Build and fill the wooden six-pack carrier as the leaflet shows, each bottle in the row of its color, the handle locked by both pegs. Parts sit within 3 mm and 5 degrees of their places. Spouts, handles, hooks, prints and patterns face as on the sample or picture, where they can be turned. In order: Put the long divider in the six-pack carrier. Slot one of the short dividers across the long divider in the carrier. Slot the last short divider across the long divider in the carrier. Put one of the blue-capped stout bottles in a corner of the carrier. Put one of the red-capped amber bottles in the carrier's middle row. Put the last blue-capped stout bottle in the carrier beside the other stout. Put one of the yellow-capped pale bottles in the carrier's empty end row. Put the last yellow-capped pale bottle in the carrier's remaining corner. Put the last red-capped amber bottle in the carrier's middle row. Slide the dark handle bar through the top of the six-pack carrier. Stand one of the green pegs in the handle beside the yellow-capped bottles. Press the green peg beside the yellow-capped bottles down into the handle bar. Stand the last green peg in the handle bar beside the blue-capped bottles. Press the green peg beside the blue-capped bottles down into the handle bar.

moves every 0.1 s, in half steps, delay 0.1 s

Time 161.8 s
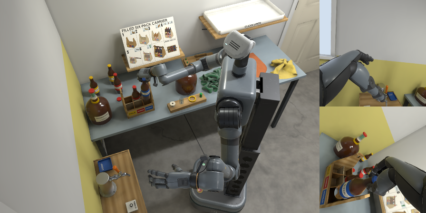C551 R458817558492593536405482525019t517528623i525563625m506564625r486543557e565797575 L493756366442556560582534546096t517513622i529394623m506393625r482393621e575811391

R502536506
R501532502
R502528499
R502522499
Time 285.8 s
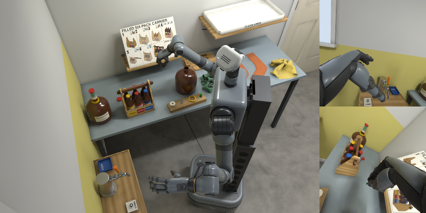C551 R486815589501600500400501504000t517539623i524549624m506558624r486543556e579822588 L491780370440556558580535549096t517513622i529394623m506393625r482393621e572835397

R414508430499482503500e430494493
R421514436499484503500e436496486
R432522445499486503500
R457526466
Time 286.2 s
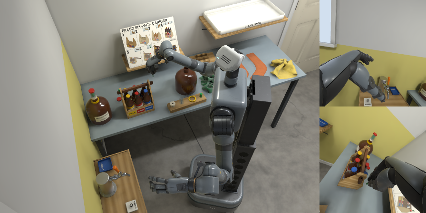C551 R469818575501600500400501492000t517539623i524549624m506558624r486543556e565821586 L491780370440556558580534549096t517513622i529394623m506393625r482393621e572835397

R482526485500496500500
R497516497t501510496i500496498m500493497
Rt501508498i500497499
hold
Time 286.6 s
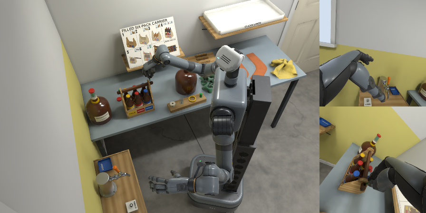C551 R467821573501600500400501490000t517539623i524549624m506558625r486543556e565821585 L491780370440556558580535549096t517513622i529394623m506393625r482393621e572835397

hold
Rt500505498i500499499m500495498
Rt500506498r500500501
Rt500508497i500498499m500494498
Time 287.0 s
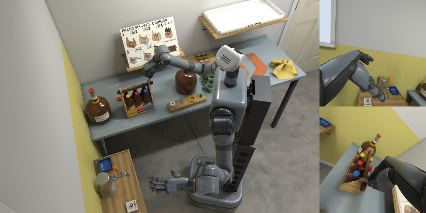C551 R467821573501600500400501490000t517538624i524549624m506558625r486543556e565822585 L491780370440556558580534549096t517513622i529394623m506393625r482393621e572835397

Ri500498499
Rt500505498i500499500m500495498
R502502499
R503506497498500501500r500499501
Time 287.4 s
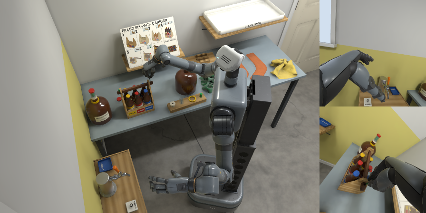C551 R467821573501600500400501490000t517538623i524548624m506558625r486543557e565822585 L491780370440556558580534549096t517513622i529394623m506393625r482393621e572835397

R503506497
R504504499t500507498i500498499m500494497
R502502499t500509497i500497499r500501499
hold
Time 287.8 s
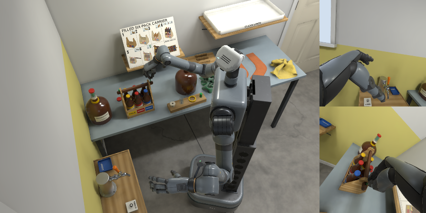C551 R468822573500600500400500490000t517538623i524548624m506558625r487542558e566822585 L491780370440556558580534549096t517513622i529394623m506393625r482393621e572835397

hold
R500500500
hold
hold
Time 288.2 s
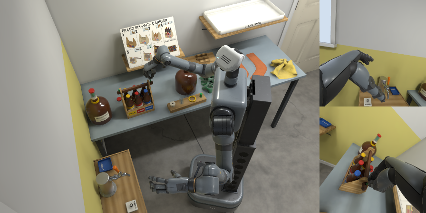C551 R467823573500600500400500490000t516538623i524548624m506558625r486543557e566822585 L491780370440556558580534549096t517513622i529394623m506393625r482393621e572835397

R500502500501500502500
R499504498501500504500
R499506498
R500508500501500502500
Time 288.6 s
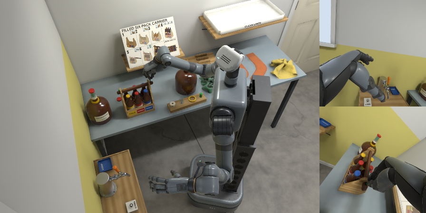C551 R467823572499600500400499490000t516538623i524548624m506558625r486543557e567823585 L491780370440556558580534549096t517513622i529394623m506393625r482393621e572835397

R499508503
R497508503501500502500
R499510503
R502512499
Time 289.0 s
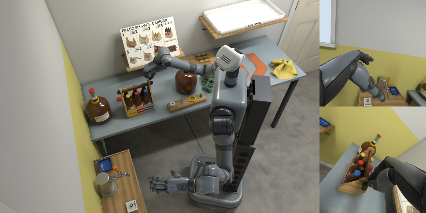C551 R467825573497600501400497490000t516539623i524548624m506558625r486543557e568824584 L491780370440556558580535549096t517513622i529394623m506393625r482393621e572835397

Rt502509498m500492497
Rt502510497i500497499
Rt502512496i500496498m500491496
hold
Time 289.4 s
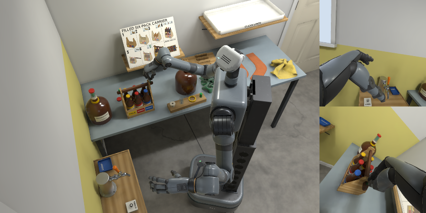C551 R467825573497600501401497490000t516539623i524548624m506558625r486543557e568824584 L492780370440556558580535549096t517513622i529394623m506393625r482393621e572835397

hold
R500510500t502514495i500494498m500491496
R498514501
R498516501
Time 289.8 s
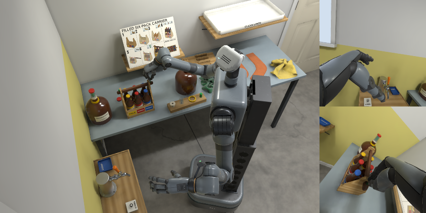C551 R467826573497600501401497490000t516539623i524549624m506558624r486543557e569824584 L492780370440556558580535549096t517513622i529394623m506393625r482393621e572835397

R500518500
hold
hold
hold
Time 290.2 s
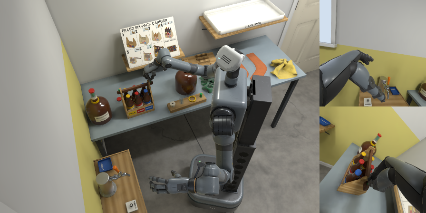C551 R467827573497600501401497490000t517539623i524548624m506558624r486543557e569824584 L492780370440556558580535549096t517513622i529394623m506393625r482393621e572835397

hold
hold
Rt501507498i500497499m500495498
Rt501500500i500499500m500499500
Rt500499500i500501500m500501500
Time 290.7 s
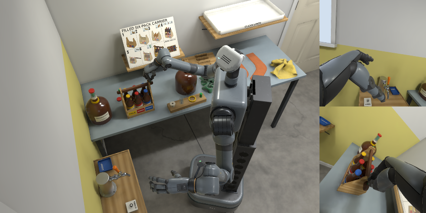C551 R467827573497600501401497490000t517539623i523547624m506558624r486543557e569824584 L492780370440556558580535549096t517513622i529394623m506393625r482393621e572835397

Rt500498500i500503501m500501500
Rt500499500i501507502m500502500
Rt500498500i501506501m500503500
Rt501493500i501514500m500509500r500499503
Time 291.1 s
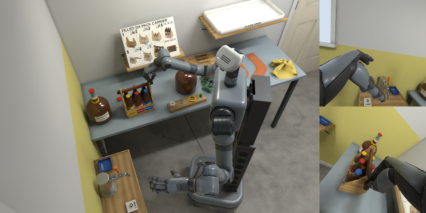C551 R467828573497600500401497490003t516535624i524549624m506561624r486543557e569825584 L491780370440556558580534549096t517513622i529394623m506393625r482393621e572835397

Rt501490500i502522500m500514500r500499505
Ri502523499r500499505
Ri502522498m500503500r500499505
Ri501509499m500497500r500499504
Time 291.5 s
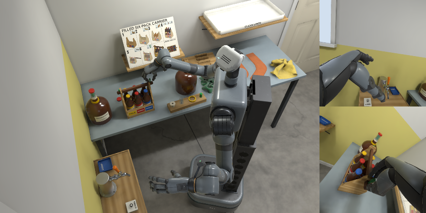C551 R467828573497600500400498490029t517526624i526570624m506573624r487542562e569825584 L491780370440556558580535549096t517513622i529394623m506393625r482393621e572835397

Ri500498501m500495500r500499504
Ri499493502m500495500
Rm500495500
Rm500495499
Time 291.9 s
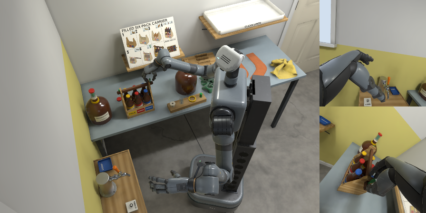C551 R467828573497600500401497490029t517525623i526570624m506571625r487540567e569824584 L491780370440556558580534549096t517513622i529394623m506393625r482393621e572835397

Rm500494499
hold
Rm500494498
Rm500493498
hold
Rm500493498
R503496501m500492497
R504486501
R504474501m500492497
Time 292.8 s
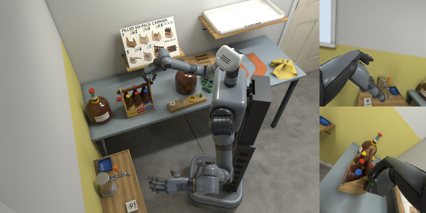C551 R467828573497600500401498490026t517525624i525569624m506567624r487540567e569824584 L491780370440556558580534549096t517513622i529394623m506393625r482393621e572835397

R502466499m500502501
R506472504m500505502
R515484512499500498500
R521496518499500496500
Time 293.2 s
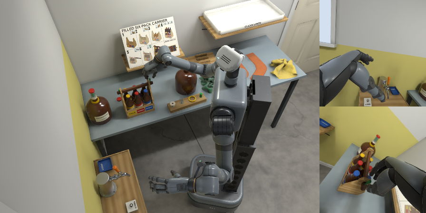C551 R468822573498600500401498490026t517525624i525569624m506567624r487540567e567823585 L491780370440556558580534549096t517513622i529394623m506393625r482393621e572835397

R520502516499500496500m500501500
R515506512
R506510504499500498500
R500514500
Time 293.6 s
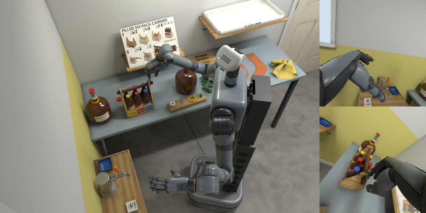C551 R472822577499600500400499490026t517525623i525569624m506568624r487540567e570823586 L491780370440556558580535549096t517513622i529394623m506393625r482393621e572835397

R497516499
R497518499
R500524500
R499530503
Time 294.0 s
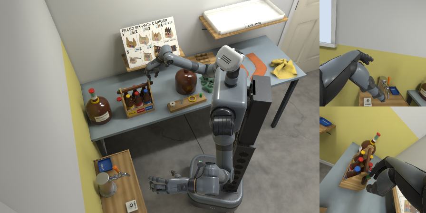C551 R471824576499600499400499490025t517525623i525566624m506568624r487540567e571823586 L492780370440556558580535549096t517513622i529394623m506393625r482393621e572835397

R499534503i500504502
R499534503
R499532503i501506502
R499530503i501506502
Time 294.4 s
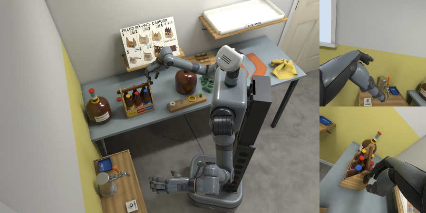C551 R471828576499600499400499490025t517525623i525565624m506568624r487540567e573824585 L492780370440556558580535549096t517513622i529394623m506393625r482393621e572835397

R499526503i501506502
R501528502i501507502
Ri501508502
hold
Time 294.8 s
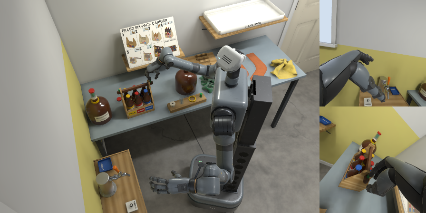C551 R472828576497600499400497490025t517525624i525566624m506568624r487540567e573825585 L492780370440556558580535549096t517513622i529394623m506393625r482393621e572835398

Ri501509502
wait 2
R499520503i501510502
R499510503
R497492503
R496476501
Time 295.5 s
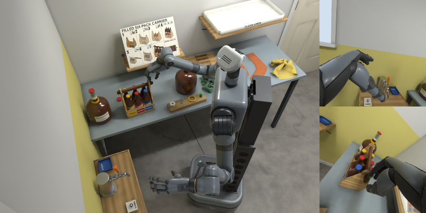C551 R472828576499600499400499490027t517525624i526569625m506568624r487540567e573824585 L492780370440556558580535549096t517513622i529394623m506393625r482393621e572835397

R498468501i500501500
R502472499i499494499
R504484499i499493499
hold
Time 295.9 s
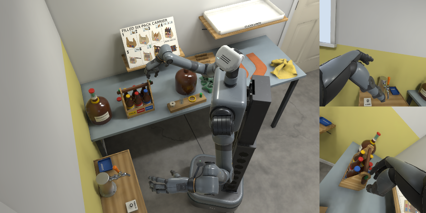C551 R472822576500600500400500490028t517525623i526571626m506568624r487540567e570823586 L491780370440556558580535549096t517513622i529394623m506393625r482393621e572835397

Ri500498499
hold
hold
hold
